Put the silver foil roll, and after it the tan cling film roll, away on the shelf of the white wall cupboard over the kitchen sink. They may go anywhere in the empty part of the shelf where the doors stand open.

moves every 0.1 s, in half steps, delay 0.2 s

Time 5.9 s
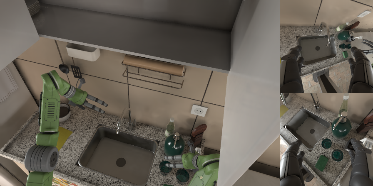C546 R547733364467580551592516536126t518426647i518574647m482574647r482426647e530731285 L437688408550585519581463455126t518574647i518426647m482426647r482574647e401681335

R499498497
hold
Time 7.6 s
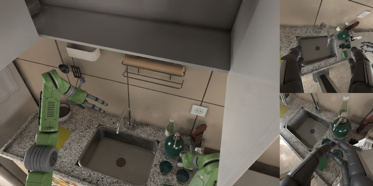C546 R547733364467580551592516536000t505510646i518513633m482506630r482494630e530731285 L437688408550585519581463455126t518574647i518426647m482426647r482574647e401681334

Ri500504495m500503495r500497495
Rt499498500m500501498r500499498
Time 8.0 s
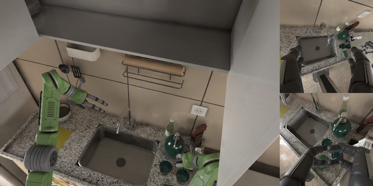C546 R547733364467580551592516536000t500499646i518512610m482511609r482489609e530731285 L437688408550585519581463455126t518574647i518426647m482426647r482574647e401681334

Lt500437509i500538510m500538510r500462510
Rt500502500i500499500 Lt500413494i500550509m500550509r500450509
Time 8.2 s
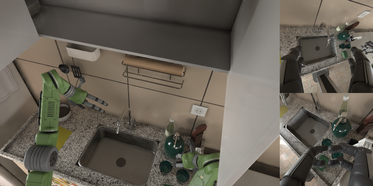C546 R547733364467580551592516536000t500498647i518512609m482511609r482489609e530731285 L437688408550585519581463455126t518571648i518427647m482427647r482573647e401681334

Lt500417477i500547504m500547504r500453504
Lt500449477i500529500m500529500r500471500
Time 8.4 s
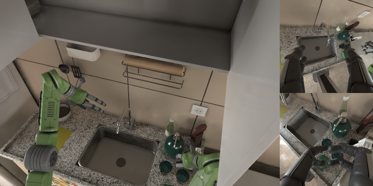C546 R547733364467580551592516536000t500499646i518512609m482511609r482489609e530731285 L437688408550585519581463455066t518530657i518448654m482448654r482552654e401681334

Lt500478486i500513499m500513499r500487499
Lt499484489m500509498r500491498
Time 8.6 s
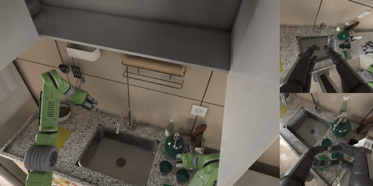C546 R547733364467580551592516536000t500500647i518512609m482511609r482489609e530731285 L437688408550585519581463455000t518480645i518471658m482477657r482523657e401681334

Lt497493495i500524492m500511493r500489493
Lt489507500i500526477m500510477r500490477
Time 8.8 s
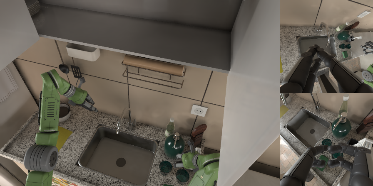C546 R547733364467580551592516536000t500500647i518511609m482511609r482489609e530731285 L437688408550585519581463455000t518477644i518468658m482484656r482516656e401681334

Lt486519502i500522459m500502461r500498461
Lt487519501i500517457m500498461r500502461
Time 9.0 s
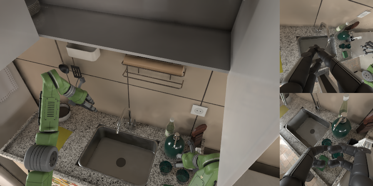C546 R547733364467580551592516536000t500500647i518511609m482511609r482489609e530731285 L437688408550585519581463455000t517479645i518472656m482493652r482507652e401681334

Lt493516501m500496475r500504475
Lt496508500i500497486m500497487r500503487
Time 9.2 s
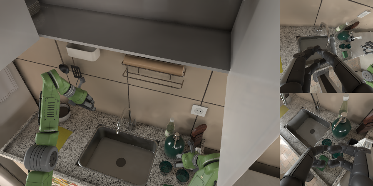C546 R547733364467580551592516536000t500500647i518511609m482511609r482489609e530731285 L437688408550585519581463455000t506490645i518488633m482494628r482506628e401681334

Li500496495m500497495r500503495
Lm500498497r500502497
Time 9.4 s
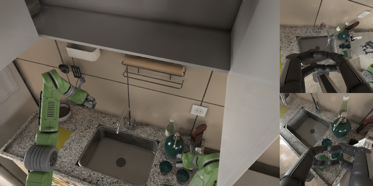C546 R547733364467580551592516536000t500500647i518511609m482511609r482489609e530731285 L437688408550585519581463455000t502499646i518491612m482491612r482509612e401681334

R498494499503498499500 L499498497500498500500i500499499
R497488503507496494500 L503494499499492497500t500499500
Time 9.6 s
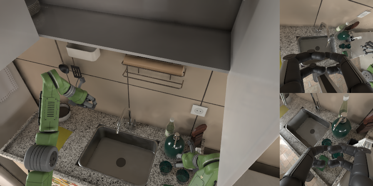C546 R547733364467580551592516536000t500500647i518511609m482511609r482489609e530731285 L437688408550585519581463455000t501501646i518489609m482490609r482510609e401681334

R496476509512490488500 L507486505497480492500t500499501
R497460518520482478500 L511478509496466490500t500498501i500501499
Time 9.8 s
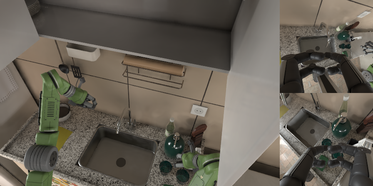C546 R546732364467579551592515537000t500500647i518511609m482511609r482489609e530731285 L438688409550585519581462456000t500501646i518488609m482489608r482511608e401681335

R495444528528474469500 L517470516494454484500t500499501
R494432534532470459500 L520464519491446479500
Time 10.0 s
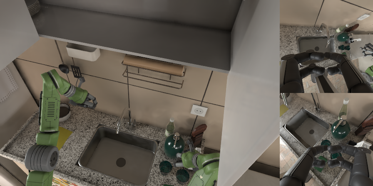C546 R546730366469579553591508541000t500500647i518511609m482511609r482489609e530730286 L438686410550583522584459463000t500501646i518488609m482489608r482511608e402682336

R493424536534468456500 L521458522489440474500
R493422536535468454500 L522458520491440470500
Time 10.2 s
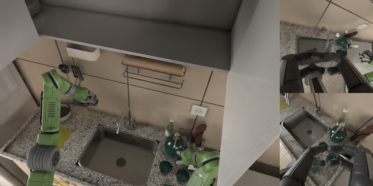C546 R546724369473576559586492550000t500500647i518511609m482511609r482489609e529728288 L441683412551581529586454479000t500500647i518489608m482489608r482511608e403684337

R493422536533468451500 L522456520492440468500
R493420536532470449500 L522456520491442466500
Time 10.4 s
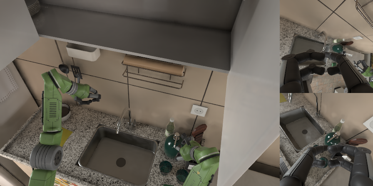C546 R546716374478573564577473558000t500500647i518511609m482511609r482489609e529726291 L443679415551578536584445500000t500500647i518489608m482489608r482511608e405686339

R494420534531472448500 L519454521489442463500
R495420533528474444500 L520456519491446459500
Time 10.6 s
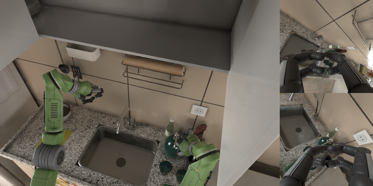C546 R546708378483569570563453562000t500500647i518511609m482511609r482489609e528723293 L445674417551574545575437518000t500500647i518489608m482489608r482511608e407687340

R495418533526476444500 L520454519492446458500
R495418533524476443500 L518454518490448457500
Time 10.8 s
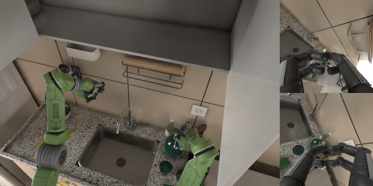C546 R545700382488565575547437562000t500500647i518511609m482511609r482489609e527720296 L448670420551569552561429535000t500500647i518489608m482489608r482511608e408687341

R495420533522478442500 L518452518491450455500
R495418533523480440500 L516450518491452453500
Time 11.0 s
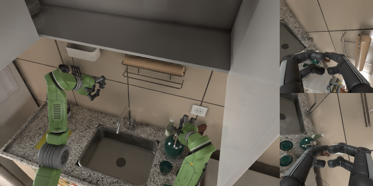C546 R545691386494560580527424559000t500500647i518511609m482511609r482489609e526716298 L450665423550563559542423547000t500500647i518489608m482489608r482511608e410688341

R496418531521482439500 L517452516493454449500
R495416528517482438500 L517450516494456448500
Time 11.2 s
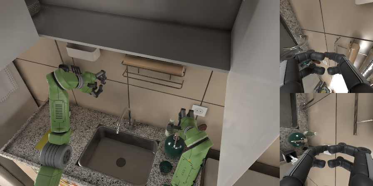C546 R545683390500555584506417555000t500500647i518511609m482511609r482489609e525712301 L452660425549558565521419555000t500500647i518489608m482489608r482511608e412687342

R495416528515484437500 L518450514494458448500
R493416527515488437500 L516448513495460446500
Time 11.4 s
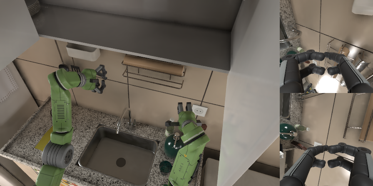C546 R545675393506549587484414549000t500500647i518511609m482511609r482489609e523709303 L454655427548551571498420559000t500500647i518489608m482489608r482511608e414687342

R494416526514490436500 L514450512495460444500
R494416524511492433500 L514450512496464442500
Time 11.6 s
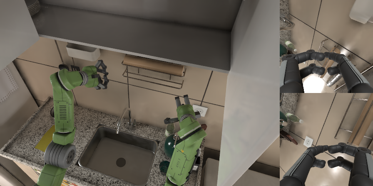C546 R545666397511543590462418544000t500500647i518511609m482511609r482489609e521705305 L456649429546545577474424560000t500500647i518489608m482489608r482511608e417687342

R494414524509494432500 L514448512497466440500
R494414524508496434500 L515450511498470438500
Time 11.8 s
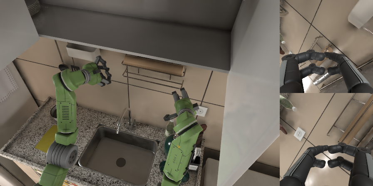C546 R545657400517536592443428539000t500500647i518511609m482511609r482489609e519700307 L457644431543538582452432556000t500500647i518489608m482489608r482511608e419687342

R493414523505496435500 L515448511498472438500
R493414521504498434500 L514448508498474436500
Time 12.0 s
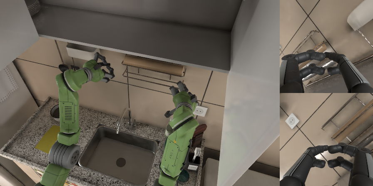C546 R545648403523529593426443536000t500500647i518511609m482511609r482489609e517696309 L459639433540530586433446550000t500500647i518489608m482489608r482511608e422686342

R492418518505502437500 L513448505499476439500
R494426515502504442500 L511454505502480444500
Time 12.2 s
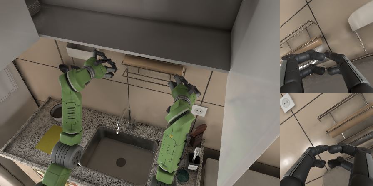C546 R544639405527523593414461534000t500500647i518511609m482511609r482489609e514691311 L461633434538523590418462544000t500500647i518489608m482489608r482511608e424685341

R494440510502504453500 L509464504501486455500
R495458507501502468500 L504474502502492468500
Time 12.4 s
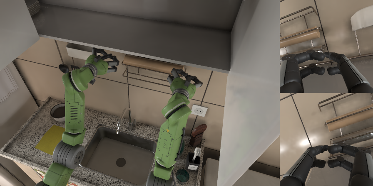C546 R544631408532516593408481535000t500500647i518511609m482511609r482489609e512687312 L462628435534516593409481537000t500500647i518489608m482489608r482511608e426685341

R497476503501502481500 L503486499501494481500
hold
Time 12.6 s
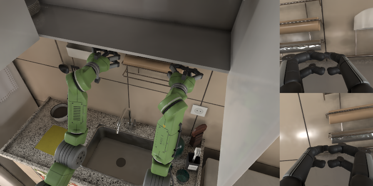C546 R544625409535511593407495536000t500500647i518511609m482511609r482489609e511685313 L463625436532511594406495533000t500500647i518489608m482489608r482511608e427684341

hold
hold
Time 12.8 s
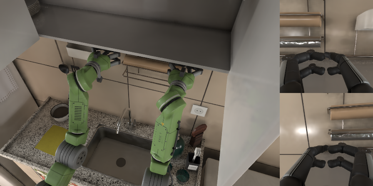C546 R543623410536509593407500536000t500500647i518511609m482511609r482489609e510684313 L463624436531509595405500531000t500500647i518489608m482489608r482511608e428684341

hold
hold
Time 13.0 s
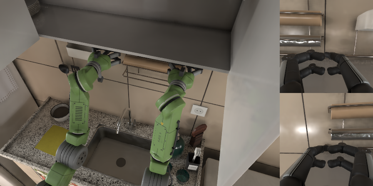C546 R543623410536508593407500537000t500500647i518511609m482511609r482489609e510684313 L463624436531509595405500531000t500500647i518489608m482489608r482511608e428684341

L497498497
R498498495 L496498494
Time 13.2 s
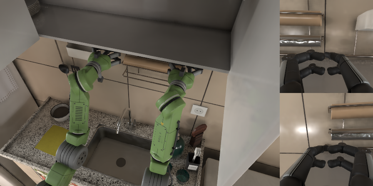C546 R544623409536508593407500537000t500500647i518511609m482511609r482489609e510684313 L463624436531509595405500531000t500500647i518489608m482489608r482511608e428684341

R499496493
hold
R498498495 L498498495
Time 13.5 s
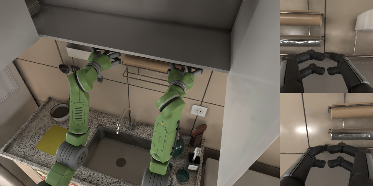C546 R543623409536508593407500537000t500500647i518511609m482511609r482489609e510684313 L463623436531509595405500531000t500500647i518489608m482489608r482511608e428684341

hold
L499498497
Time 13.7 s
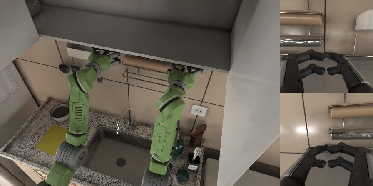C546 R543623409536508593407500537000t500500647i518511609m482511609r482489609e510684313 L463623436531509595405500531000t500500647i518489608m482489608r482511608e428684340

R503502508 L503502508
R510506524500498500500 L509506521
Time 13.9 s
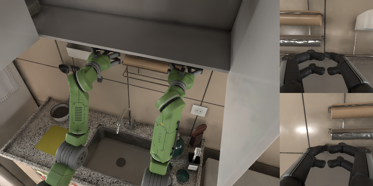C546 R543623409536508593407500537000t500500647i518511609m482511609r482489609e510684313 L463623436531509595405500531000t500500647i518489608m482489608r482511608e428684341

R514512538 L516510535
R517516548498498499500 L521514543
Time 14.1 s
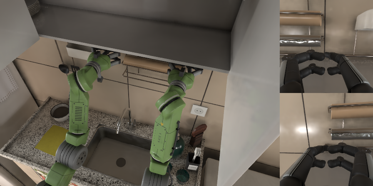C546 R544624410536508593407500537000t500500647i518511609m482511609r482489609e511684313 L463624437531509595405500531000t500500647i518489608m482489608r482511608e428684341

R517514546 L520512541
R514506538 L516506535
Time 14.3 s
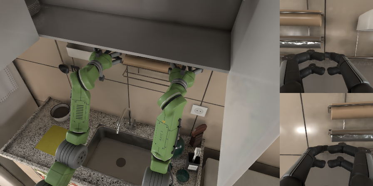C546 R546625415536509593407500536000t500500647i518511609m482511609r482489609e511682314 L465625441531509595405500531000t500500647i518489608m482489608r482511608e428682341

R509502534 L510500532
R508498534 L510496532
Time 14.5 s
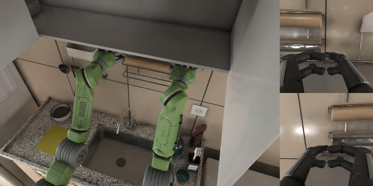C546 R548627420535510593407501536000t500500647i518511609m482511609r482489609e512680314 L468626446531509595405500531000t500500647i518489608m482489608r482511608e429680342

R499498528 L512498524
R490498520 L516498513
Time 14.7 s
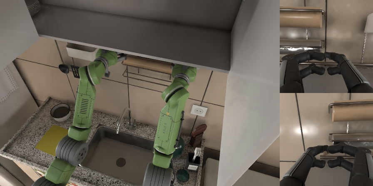C546 R549627424535509593407501536000t500500647i518511609m482511609r482489609e512676315 L469627450531509595405500531000t500500647i518489608m482489608r482511608e429677342

R482500512 L522500500
R480498507 L520498493
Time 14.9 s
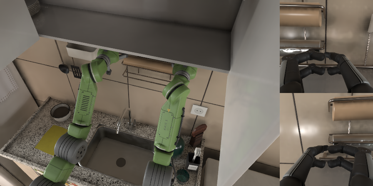C546 R549627428535509593406500535000t500500647i518511609m482511609r482489609e511674315 L471627453531509595405500531000t500500647i518489608m482489608r482511608e429674342

R482496501 L515496491
R488490497 L508490490t500499499
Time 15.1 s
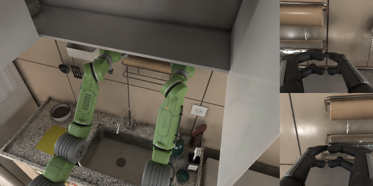C546 R547627429535509593407501536000t500500647i518511609m482511609r482489609e510673315 L473627453531509595405500531000t500500647i518489608m482489608r482511608e430673341

R491480496 L504480491t500497498
R493470495t501505498 L501470492t500495498
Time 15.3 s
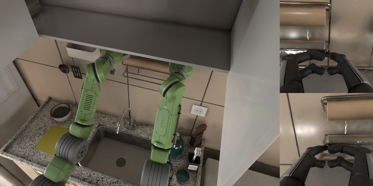C546 R546626429536509593407501536000t500496648i518511609m482511609r482489609e510673316 L474626453531509595405500531000t500503648i518489608m482489608r482511608e431673341

R494464493t501506498 L499464491t500494497
R495464491t500507497 L499466491t500493497
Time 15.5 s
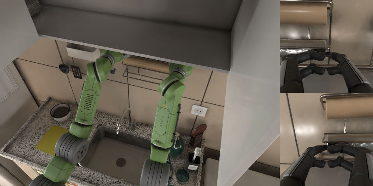C546 R546625430536509593407501536000t500496648i518511609m482511609r482489609e509670315 L474624452531509595405500531000t500504648i518489608m482489608r482511608e431670341

R495474491t500507497 L499476491t500492497
R494488493t500507497 L499488491
